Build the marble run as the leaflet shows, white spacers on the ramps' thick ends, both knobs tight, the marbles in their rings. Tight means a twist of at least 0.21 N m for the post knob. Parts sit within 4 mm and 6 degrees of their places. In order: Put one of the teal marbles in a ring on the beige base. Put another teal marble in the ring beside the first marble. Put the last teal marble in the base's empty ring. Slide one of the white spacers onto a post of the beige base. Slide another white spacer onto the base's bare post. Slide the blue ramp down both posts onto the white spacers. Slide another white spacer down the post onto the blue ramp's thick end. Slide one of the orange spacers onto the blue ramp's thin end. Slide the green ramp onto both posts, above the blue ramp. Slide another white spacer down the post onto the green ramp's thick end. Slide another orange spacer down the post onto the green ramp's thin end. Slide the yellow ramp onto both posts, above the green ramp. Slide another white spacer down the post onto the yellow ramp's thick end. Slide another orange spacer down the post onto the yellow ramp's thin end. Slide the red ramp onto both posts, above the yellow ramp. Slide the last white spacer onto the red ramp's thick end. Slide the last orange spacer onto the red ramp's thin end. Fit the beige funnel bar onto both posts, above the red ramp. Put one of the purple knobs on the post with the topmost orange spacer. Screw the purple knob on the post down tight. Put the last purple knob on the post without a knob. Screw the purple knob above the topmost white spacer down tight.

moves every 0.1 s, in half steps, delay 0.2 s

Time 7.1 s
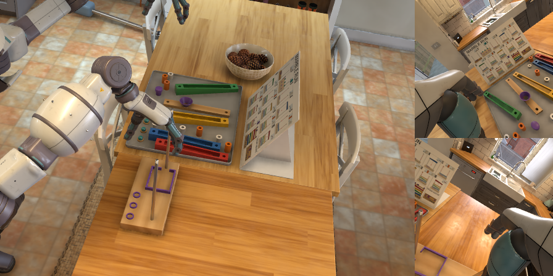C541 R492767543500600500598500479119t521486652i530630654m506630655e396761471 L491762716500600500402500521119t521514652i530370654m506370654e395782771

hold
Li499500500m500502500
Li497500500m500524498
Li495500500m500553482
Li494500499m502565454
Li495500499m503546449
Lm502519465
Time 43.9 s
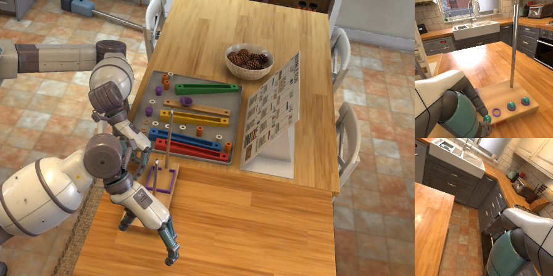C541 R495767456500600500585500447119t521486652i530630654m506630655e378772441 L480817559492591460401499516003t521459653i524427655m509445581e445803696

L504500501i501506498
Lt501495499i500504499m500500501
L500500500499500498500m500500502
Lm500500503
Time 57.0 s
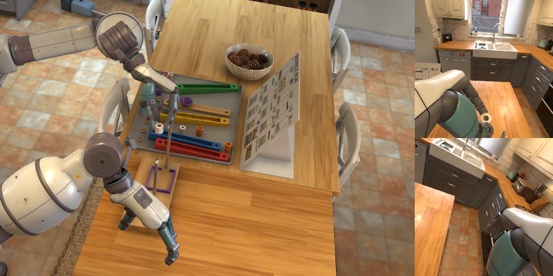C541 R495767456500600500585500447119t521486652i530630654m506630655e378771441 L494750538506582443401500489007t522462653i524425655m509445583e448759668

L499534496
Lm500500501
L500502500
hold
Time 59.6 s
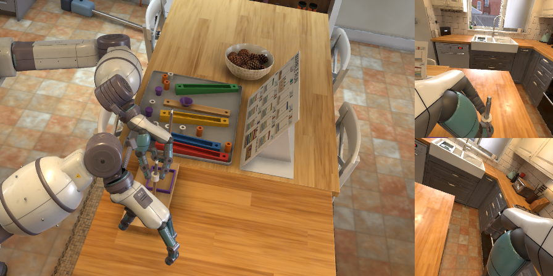C541 R495767456500600500585500447119t521486652i530630654m506630655e378771441 L496786528507582443401500488007t523462653i524424655m509445584e452779665

L496580501i501508498m500499498e501546512
L498584501i501509498e501548510
L498584499t500494498m500499498e500548508
L498584499t500493498i502511497m500500498e499548504
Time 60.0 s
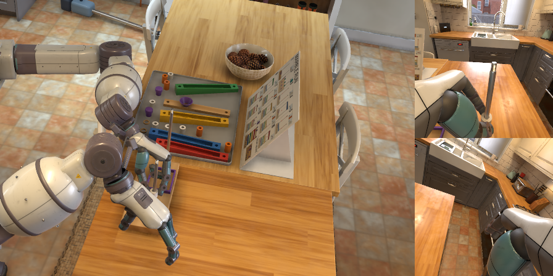C541 R495767456500600500585500447119t521486652i530630654m506630655e378772441 L496805528507582443401500488007t523461654i524424655m509445582e452788668

L498578501t500492498m500500498e498544507
L498564501t500493498m500500498e498536507
L496548501e498528507
L498526501e499516502
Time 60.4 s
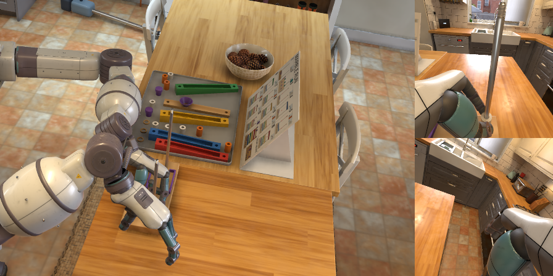C541 R495767456500600500585500447119t521486652i530630654m506630655e378772441 L496821528507582443401500488006t523461653i524424655m509444580e452797669

L498510501e499508498
hold
hold
L500500500
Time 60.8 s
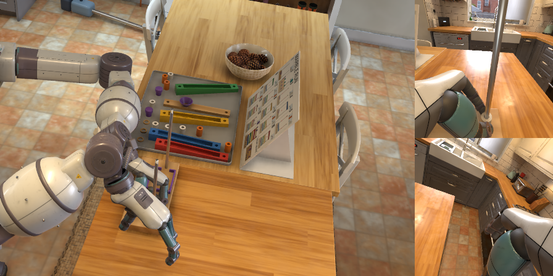C541 R495767456500600500585500447119t521486652i530630654m506630655e378772441 L496824528507582443401500488006t523461653i524424655m509444579e452799669

hold
hold
hold
hold
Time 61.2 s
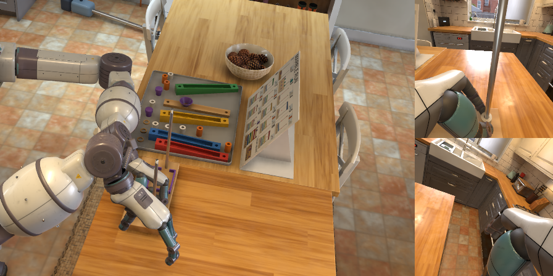C541 R495767456500600500585500447119t521486652i530630654m506630655e378772441 L496824528507582443401500488006t523461653i524424655m509444579e452799669

hold
hold
hold
hold
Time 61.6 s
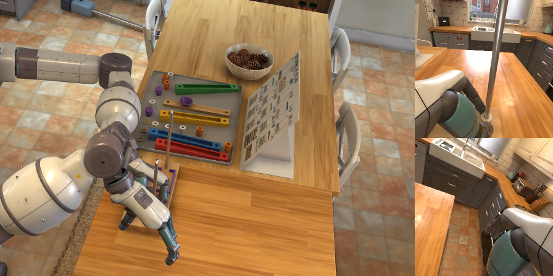C541 R495767456500600500585500447119t521486652i530630654m506630655e378772441 L496824528507582443401500488006t523461653i524424655m509444579e452799669

Lt500497500i500505499
Lt500501500i500499500
L500500500
hold
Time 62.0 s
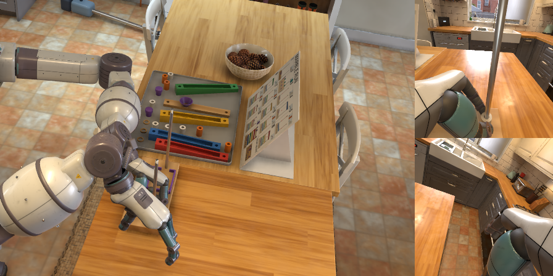C541 R495767456500600500585500447119t521486652i530630654m506630655e378772441 L496824528507582443401500488007t522462654i524424656m509444579e452799669

Lt500501500i500499500
Lt500502500
Lt500505500i499495500m500500501
Lt500506500i499494499m500501507
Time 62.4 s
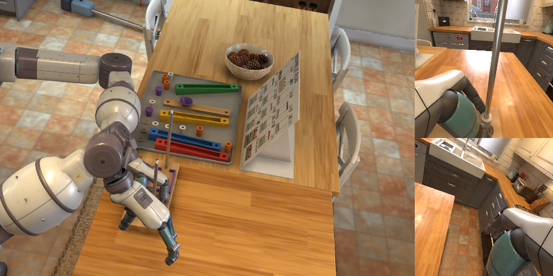C541 R495767456500600500585500447119t521486652i530630654m506630655e378772441 L496825528507582443401500488010t522463653i524422656m509444579e452799669

Lt499503500
Lt499500500m499500507
Li499500500m499500507
Li500501500m499500506
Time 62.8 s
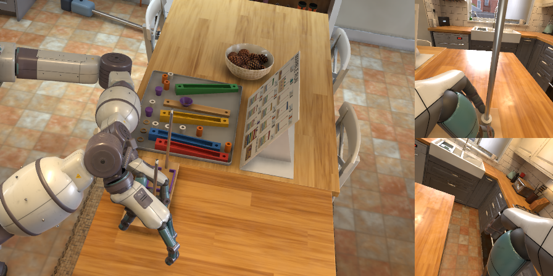C541 R495767456500600500585500447119t521486652i530630654m506630655e378772441 L496824528507582443401500488017t522468653i523416655m509445585e452799669

L498488509i500501500
L494468523m500500502
L487450535
L478444540e496470537
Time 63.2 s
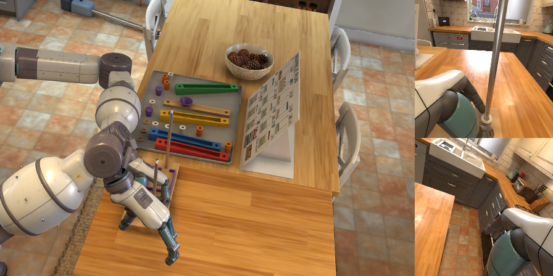C541 R495767456500600500585500447119t521486652i530630654m506630655e378772441 L496822530507582443401500488016t521467653i523416655m508446592e452798671

L452456537500504500500e495474539
L420476525500508500500e493484535
L395494520500508500500e494496529
L386498516501508502500e496498522
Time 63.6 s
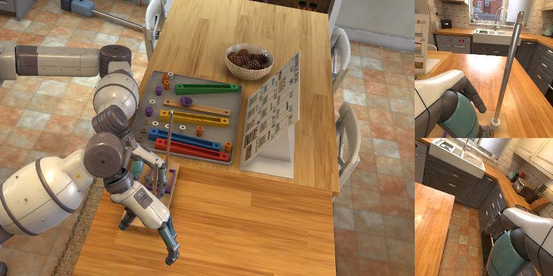C541 R495767456500600500585500447119t521486652i530630654m506630655e378772441 L488813536506582443401500489016t521467653i523416655m508446593e450794678

L384502517501510502500e496500516
L385502514501510502500e498498513
L398494529501512502500e493494527
L415484553502512501500e487490549
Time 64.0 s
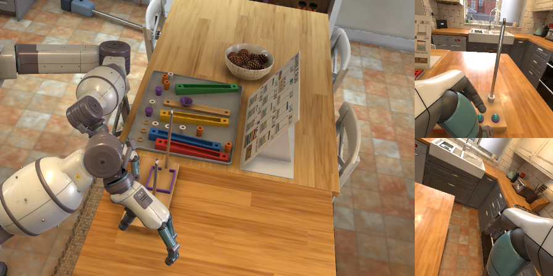C541 R495767456500600500585500447119t521486652i530630654m506630655e378772441 L465813540503582442400501495016t521467653i523416655m508446593e450794682

L446472580502512501500e476486582
L476462596501510502500e465486602
L495458607501510502500e453488618
L500458610501510502500e444490622
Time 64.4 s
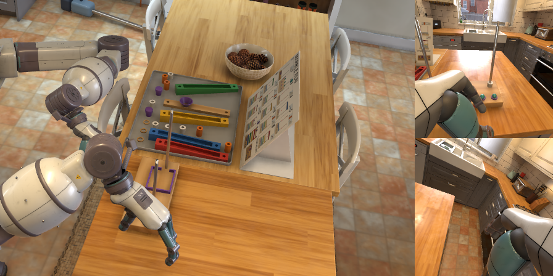C541 R495767456500600500585500447119t521486652i530630654m506630655e378771441 L450809552500582443400501502016t521467653i523416655m508446593e445791697

L502456608501510502500e435486623
L502458608501510502500e428488618
L502458610501510502500e420490614
L500458610501510502500e415494610
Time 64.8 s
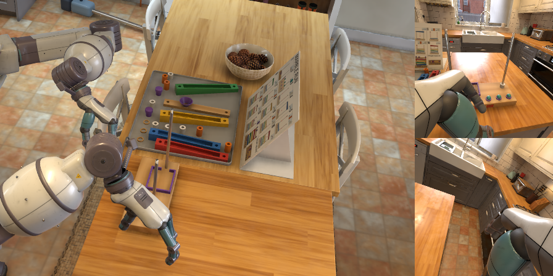C541 R495767456500600500585500447119t521486652i530630654m506630655e378771441 L450800574496582443400501508016t521467653i523416655m508446593e432789721

L502456610501510502500e411494603
L502456608500510500500e407496595
L502456608500510500500e404494586
L502456610501510502500
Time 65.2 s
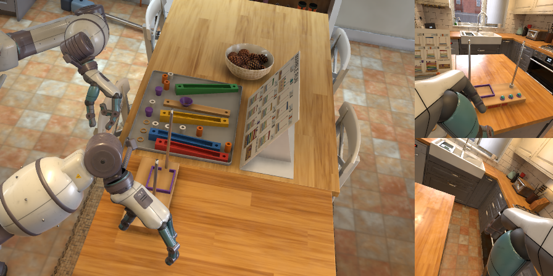C541 R495767456500600500585500447119t521486652i530630654m506630655e378772441 L449792596491582443401500515016t521467653i523416655m508446593e414788742

L502456610501510502500
L502458610501510502500
L502458608500510500500
L502458608500510500500
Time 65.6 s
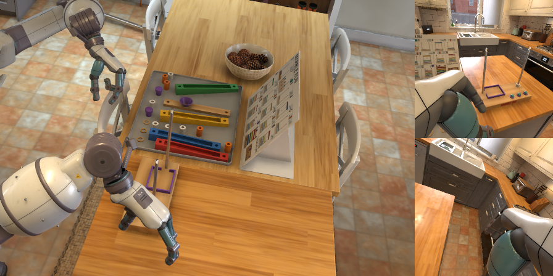C541 R495767456500600500585500447119t521486652i530630654m506630655e378772441 L449783618488582444402500522016t521467653i523416655m508446593e395787757

L502458608501510502500e420496540
L502458610501508502500e426494532
L504456609501508502500e431492528
L502456608501510502500
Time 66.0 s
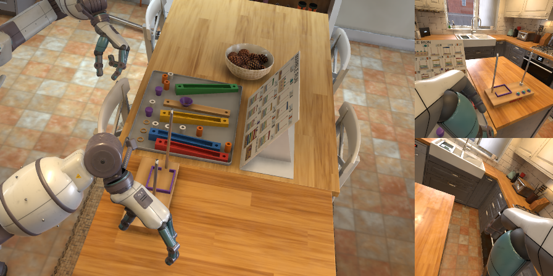C541 R495767456500600500585500447119t521486652i530630654m506630655e378772441 L449773643484582445404500529016t521467653i523416655m508446593e377787765

L502458608501510502500
L502460608501510502500
L504458609500510500500
L504458607502510499500
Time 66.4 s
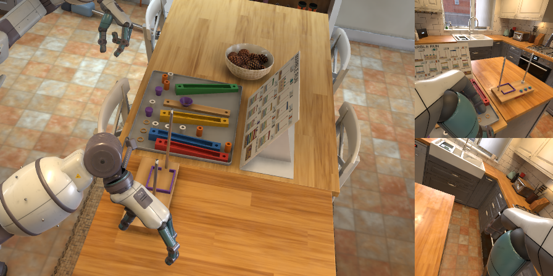C541 R495767456500600500585500447119t521486652i530630654m506630655e378772441 L449765663480582446406500534016t521467653i523416655m508446593e366786769

L513482596502510501500
L532520574502512501500
L551558541501512502500
L562584511501510502500e514512498
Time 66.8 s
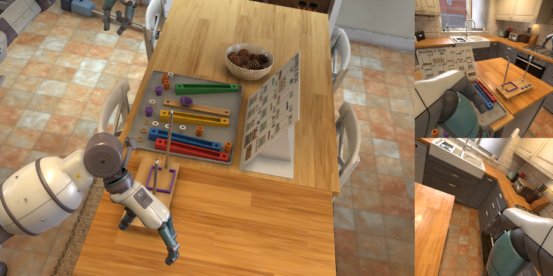C541 R495767456500600500585500447119t521486652i530630654m506630655e378772441 L450759683477582447409501541016t521467653i523416655m508446593e362787770

L565598494501508502500e521514494
L564598490502508499500e529520492
L564600490502508499500e533522491
L562598491502508499500e533520491
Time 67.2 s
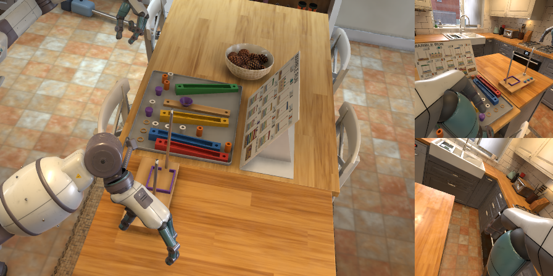C541 R495767456500600500585500447119t521486652i530630654m506630655e378771441 L462776686472581449412500548016t521467653i523416655m508446593e366790769

L562598491500508500500
L562598491499508498500
L562598491499508498500
L562598493502508499500
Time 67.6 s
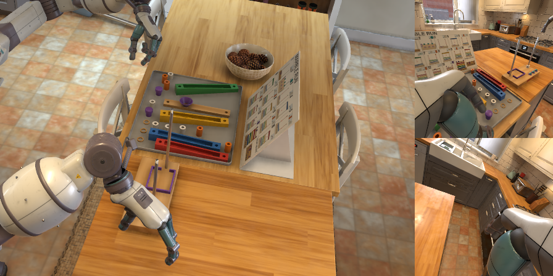C541 R495767456500600500585500447119t521486652i530630654m506630655e379772441 L475796684469581451415500553016t521467653i523416655m508446593e374795767

L560594491502508499500
L555588490500508500500
L545570491499506498500
L532552495501504498500
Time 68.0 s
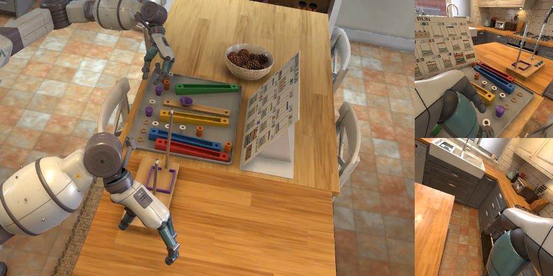C541 R495767456500600500585500447119t521486652i530630654m506630655e379772441 L487816683466582453419500558016t521467653i523416655m508446593e384802762

L518528499
L506512498
L502502499500500500500
L500500500
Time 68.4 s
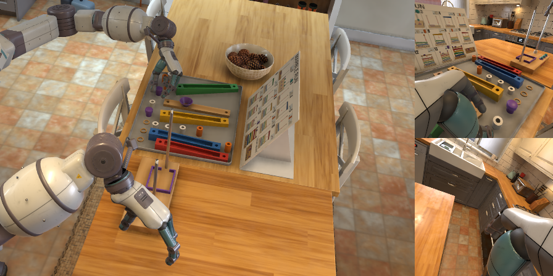C541 R495767456500600500585500447119t521486652i530630654m506630655e379772441 L493825682465582454421500561016t521467653i523416655m508446593e388806760

hold
hold
hold
L490508488
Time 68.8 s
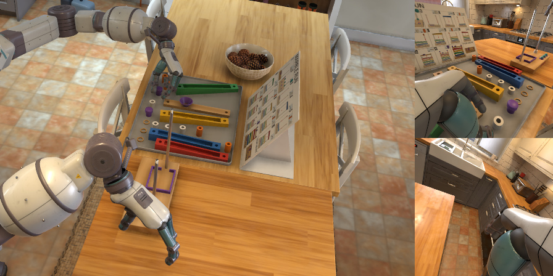C541 R495767456500600500585500447119t521486652i530630654m506630655e379772441 L493825682465582454421500561016t521467653i523416655m508446593e388806759

L483518476
L479524471
L481524476
L486522481
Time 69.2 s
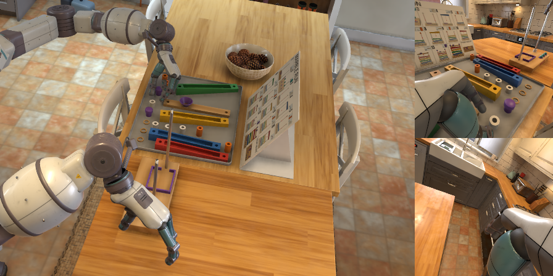C541 R495767456500600500585500447119t521486652i530630654m506630655e379772441 L491828678465582454421500561016t521467653i523416655m508446593e387806760

L490518488
L496512493
L498504499
hold
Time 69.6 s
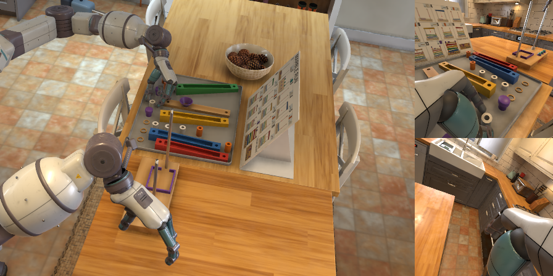C541 R495767456500600500585500447119t521486652i530630654m506630655e379772441 L489832675465582454421500561016t521467653i523416655m508446593e385807761

hold
Lt500501500
hold
Lt500499500i500502500
Lt500495500i500505500
hold
Lt500495500i501505500
Lt500495500i501505500
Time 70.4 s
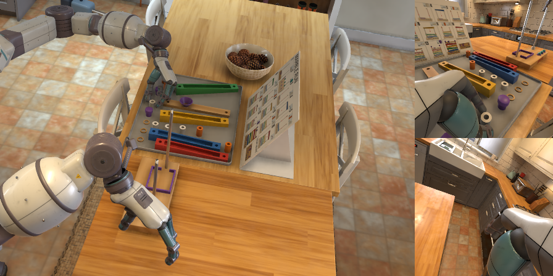C541 R495767456500600500585500447119t521486652i530630654m506630655e379772441 L488832675465582454421500561011t522464653i523420655m508446593e385807761

Li501505500
Lt500498499i500501499
Lt499495498i500504498m500500499
Lt500491498i501508498m500501496
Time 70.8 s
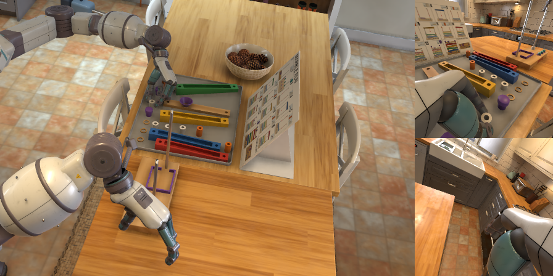C541 R495767456500600500585500447119t521486652i530630654m506630655e379772441 L488832675465582454421500561008t522462654i524423655m508446593e385807761

Lt500494499i501505499
Lt500496499i501503499m500500496
Li500503499m500500496
hold
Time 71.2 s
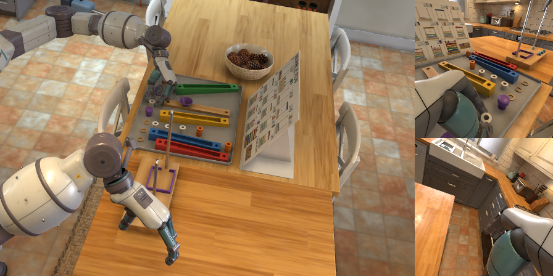C541 R495767456500600500585500447119t521486652i530630654m506630655e379772441 L488832675465582454421500561006t522462653i524424655m508446589e385807761

Lm500499498
hold
L500496500
L502476499
L501452496
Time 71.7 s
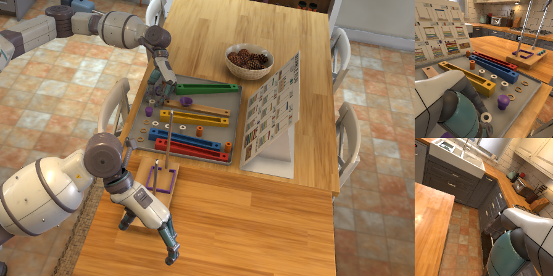C541 R495767456500600500585500447119t521486652i530630654m506630655e379772441 L488832675465582454421500561007t522462653i524423655m508445585e385807761

L504432478500496500500
L508424454500494500500e523476491
L512422432500490500500e537476483
L514424417500488500500e540478480
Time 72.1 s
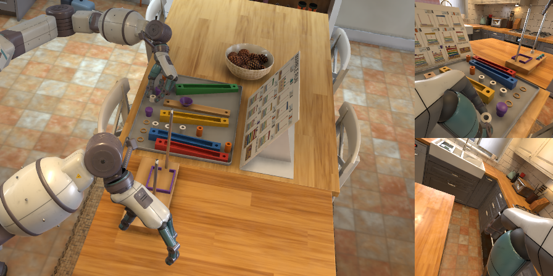C541 R495767456500600500585500447119t521486652i530630654m506630655e379772441 L489822672466582453419500559007t522462653i524423655m508445585e388804760

L514428411500486500500
L513428409499486498500t500495499i501505499m500500499
L514428411499486498500i501506499m500500498
L514428411499486498500t501494498m500500497
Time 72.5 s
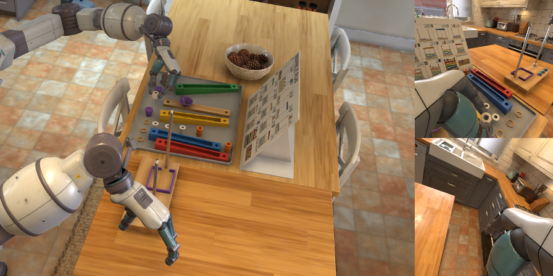C541 R495767456500600500585500447119t521486652i530630654m506630655e379772441 L492806655469582451415499552007t522461653i524423655m508445585e398800755

L516426410500486500500t501493498i501507498m500500496
L516428410500486500500t501492498i501508498e556462457
L514428411499486498500m500499497e554456455
L514426411499484498500e551456454
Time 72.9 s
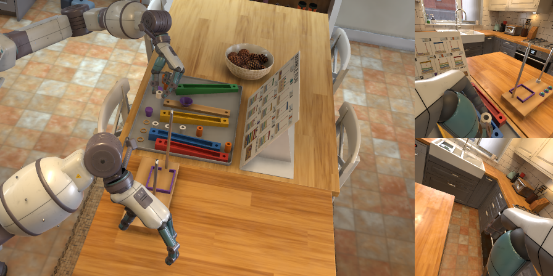C541 R495767456500600500585500447119t521486652i530630654m506630655e379772441 L495791637474582449410499544006t522461653i524424655m509445581e410794746

L514428411499484498500e554456447
L514426411499486498500e554450441
L514428411499486498500
L514428411499486498500
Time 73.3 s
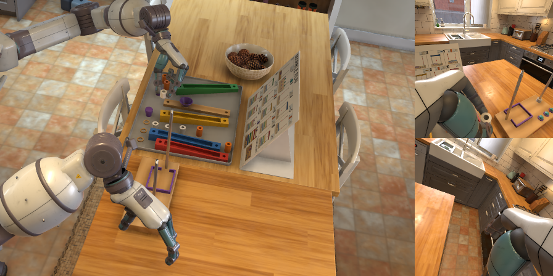C541 R495767456500600500585500447119t521486652i530630654m506630655e379772441 L499774616480582446406500533007t522461653i524424655m509444579e421785735

L513432415500486500500
L512438426500488500500e537448440
L508454441499490498500e524456454
L505468461
